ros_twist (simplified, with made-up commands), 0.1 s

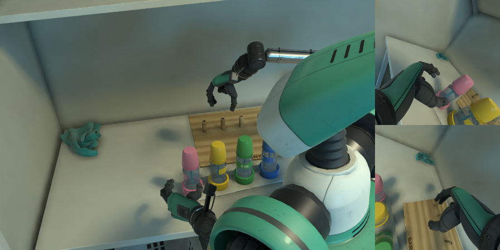R 492 -287 232, 2 -3 -100, 99 11 2, 56, tips 15 11 124, 24 82 126, 6 82 126, -10 40 66, -21 39 60. L 425 -8 120, 53 -80 -29, -84 -54 -2, 66, tips 15 -6 125, 24 -87 126, 7 -87 125, -10 -40 66, -22 -39 59. Base. Camera -126 545 883, 56 -60 -57, -76 -65 -6

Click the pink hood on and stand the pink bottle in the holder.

right_twist: {linear: {x: 0.000, y: 0.000, z: 0.000}, angular: {x: 0.00, y: 0.00, z: 0.00}}
right_gripper: {position: 0.057}
right_thumb: {thumb_x: 0.000, thumb_y: 0.000, thumb_z: 0.000}
right_index: {index_x: 0.000, index_y: 0.000, index_z: 0.000}
right_middle: {middle_x: 0.000, middle_y: 0.000, middle_z: 0.000}
right_ring: {ring_x: 0.000, ring_y: 0.000, ring_z: 0.000}
right_little: {little_x: 0.000, little_y: 0.000, little_z: 0.000}
left_twist: {linear: {x: -0.012, y: 0.018, z: 0.040}, angular: {x: 0.00, y: 0.00, z: 0.00}}
left_gripper: {position: 0.066}
left_thumb: {thumb_x: 0.000, thumb_y: 0.000, thumb_z: 0.000}
left_index: {index_x: 0.000, index_y: 0.000, index_z: 0.000}
left_middle: {middle_x: 0.000, middle_y: 0.000, middle_z: 0.000}
left_ring: {ring_x: 0.000, ring_y: 0.000, ring_z: 0.000}
left_little: {little_x: 0.005, little_y: 0.002, little_z: 0.013}
cmd_vel: {linear: {x: 0.000, y: 0.000}, angular: {z: 0.00}}
